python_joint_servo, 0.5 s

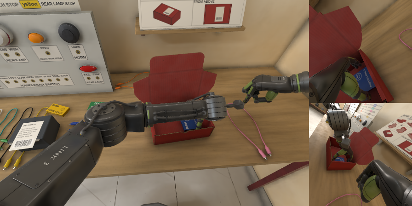R joints 8 72 5 93 115 -70 -55, 441 -401 146, 16 23 -96, 57 77 28, 0, tips 21 44 81, 17 47 124, 6 43 74, -10 40 66, -22 39 60. L joints 72 -21 -91 65 36 -88 92, 455 -220 37, 0 -1 -100, -100 -6 0, 85, tips 15 3 124, 24 -97 126, 7 -97 125, -10 -40 63, -21 -39 57. Torso joints 399. Base. Camera 101 -13 547, 67 -7 -74, -11 -99 0
right.servo_j([0.140, 1.256, 0.079, 1.626, 2.002, -1.221, -0.954])
right.gripper.move(0.000)
right.move_thumb(0.021, 0.044, 0.081)
right.move_index(0.017, 0.047, 0.124)
right.move_middle(0.006, 0.043, 0.074)
right.move_ring(-0.010, 0.040, 0.066)
right.move_little(-0.022, 0.039, 0.060)
left.servo_j([1.264, -0.372, -1.591, 1.140, 0.626, -1.535, 1.605])
left.gripper.move(0.085)
left.move_thumb(0.015, 0.003, 0.124)
left.move_index(0.024, -0.097, 0.126)
left.move_middle(0.007, -0.097, 0.125)
left.move_ring(-0.010, -0.040, 0.063)
left.move_little(-0.021, -0.039, 0.057)
torso.move(0.399)
base.move(0.000, 0.000, 0.000)

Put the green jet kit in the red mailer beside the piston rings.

right.servo_j([0.139, 1.254, 0.078, 1.627, 2.000, -1.219, -0.955])
right.move_index(0.017, 0.048, 0.125)
left.servo_j([1.435, -0.256, -1.528, 1.369, 0.779, -1.653, 1.622])
left.gripper.move(0.082)
left.move_thumb(0.015, -0.001, 0.125)
left.move_index(0.024, -0.096, 0.126)
left.move_middle(0.007, -0.096, 0.125)
left.move_ring(-0.010, -0.040, 0.066)
left.move_little(-0.021, -0.039, 0.059)
torso.move(0.401)
